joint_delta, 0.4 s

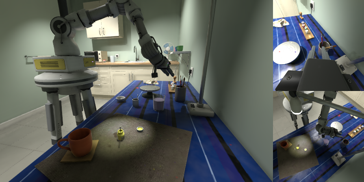R joints -22 66 -38 100 -64 -77 37, 607 121 186, 42 72 -55, 86 -50 0, 22. Torso joints 395. Camera 580 -639 302, -22 93 -28, 97 23 -2

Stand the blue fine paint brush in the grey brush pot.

R500492497511493495498500
